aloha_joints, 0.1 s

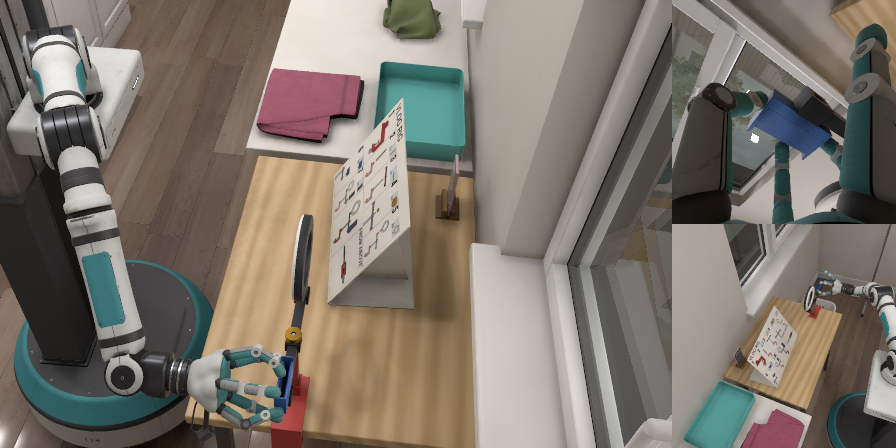R joints 65 74 61 109 71 150, 592 -610 1008, 100 -3 -1, 3 95 30, 64, tips 0 -40 146, 100 -33 140, 27 47 147, -17 19 142, -89 -29 145. Torso joints 744. Base. Camera 679 -1219 2045, -1 69 -72, 100 6 4
[1.136, 1.295, 1.059, 1.900, 1.243, 2.613, 0.40, 0.000, -0.040, 0.146, 0.100, -0.033, 0.140, 0.027, 0.047, 0.147, -0.017, 0.019, 0.142, -0.089, -0.029, 0.145, 0.744, 0.000, 0.000, 0.000]

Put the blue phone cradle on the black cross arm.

[1.135, 1.296, 1.060, 1.900, 1.244, 2.611, 0.40, 0.000, -0.041, 0.146, 0.100, -0.033, 0.140, 0.029, 0.047, 0.147, -0.015, 0.018, 0.140, -0.089, -0.029, 0.145, 0.744, 0.000, 0.000, 0.000]
